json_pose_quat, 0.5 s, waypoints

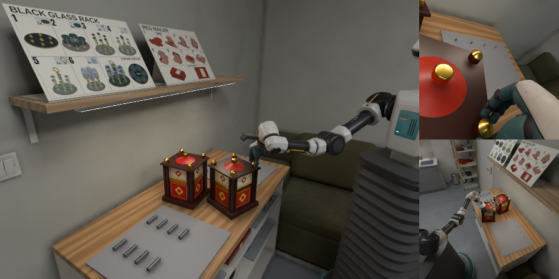R 603 -271 240, -1 0 -100, -13 -99 0, 27, tips 16 26 125, 24 68 125, 7 68 125, -10 41 56, -22 42 51. Base. Camera 1091 669 724, -25 -91 -33, -96 27 0
{"arm": {"position": [0.603, -0.271, 0.240], "rotation": [0.001, -0.998, 0.067, 0.006], "gripper": 0.027, "thumb": [0.016, 0.026, 0.125], "index": [0.024, 0.068, 0.125], "middle": [0.007, 0.068, 0.125], "ring": [-0.010, 0.041, 0.056], "little": [-0.022, 0.042, 0.051]}, "base": [0.000, 0.000, 0.000]}

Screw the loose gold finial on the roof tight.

{"arm": {"position": [0.603, -0.271, 0.239], "rotation": [0.001, -0.900, -0.436, 0.004], "gripper": 0.029, "thumb": [0.015, 0.024, 0.125], "ring": [-0.010, 0.040, 0.062], "little": [-0.021, 0.039, 0.057]}}
